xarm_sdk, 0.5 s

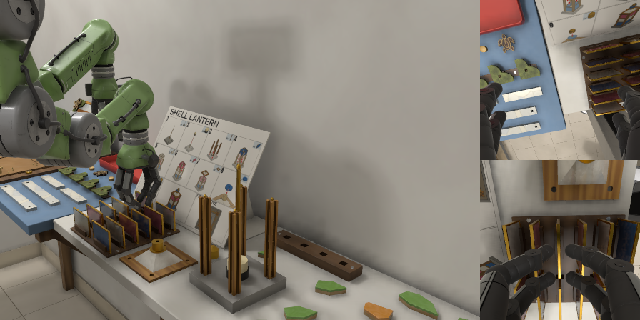R 375 181 97, 0 0 -100, -97 -25 0, 12, tips 18 -14 147, 18 14 146, -18 14 147, -18 -14 146. L 360 402 223, 0 0 -100, 0 -100 0, 126, tips 18 74 147, 18 -74 147, -18 -74 147, -18 74 147. Base. Camera 60 -925 561, 45 84 -30, 88 -47 1
right.set_servo_cartesian([374.6, 181.2, 96.6, 179.8, -0.2, -75.7])
right.set_gripper_position(82)
right.move_thumb(18.1, -14.3, 146.7)
right.move_index(18.4, 13.9, 146.5)
right.move_middle(-18.4, 14.2, 146.8)
right.move_ring(-18.4, -13.7, 146.4)
left.set_servo_cartesian([359.9, 402.3, 223.1, 180.0, 0.1, 0.0])
left.set_gripper_position(850)
left.move_thumb(18.4, 74.0, 146.6)
left.move_index(18.4, -74.1, 146.5)
left.move_middle(-18.4, -74.1, 146.5)
left.move_ring(-18.4, 74.1, 146.5)
base.move(0.0, 0.0, 0.0)

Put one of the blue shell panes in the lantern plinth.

right.set_servo_cartesian([376.6, 178.6, 75.7, 179.8, -0.1, -76.0])
right.move_thumb(18.2, -14.4, 146.8)
right.move_index(18.4, 14.2, 146.6)
right.move_middle(-18.4, 14.4, 146.2)
right.move_ring(-18.4, -14.6, 146.2)
left.set_servo_cartesian([359.6, 401.7, 223.3, 180.0, 0.1, 0.0])
base.move(-0.1, 0.0, 0.0)
